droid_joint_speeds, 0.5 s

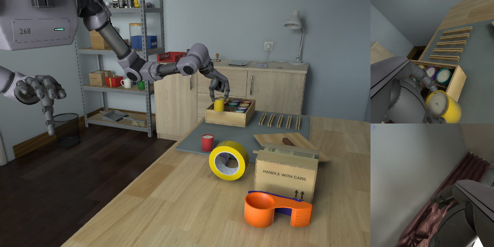R joints -17 9 140 146 36 -149, 475 -245 295, 80 -29 -53, 53 -7 84, 96, tips 15 -12 123, 26 105 124, 5 106 125, -16 106 122, -40 102 103. L joints 7 33 98 0 -89 66, 461 542 143, -1 0 -100, -42 -91 1, 25, tips 14 -19 124, 23 -73 125, 5 -45 63, -12 -43 56, -28 -40 51. Torso joints 459. Base. Camera 1071 -591 496, -54 77 -35, 82 57 -2

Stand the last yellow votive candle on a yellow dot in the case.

[0.00, 0.00, 0.00, 0.00, 0.00, 0.00, 0.00, 0.000, 0.000, 0.000, 0.000, 0.000, 0.000, 0.000, 0.000, 0.000, 0.000, 0.000, 0.000, 0.000, 0.000, 0.000, 0.04, 0.23, -0.31, 0.23, 0.28, -0.03, 0.90, 0.000, 0.000, 0.000, 0.000, 0.000, 0.000, 0.000, 0.000, 0.000, 0.000, 0.000, 0.000, 0.000, 0.000, 0.000, 0.000, 0.000, 0.000, 0.000]
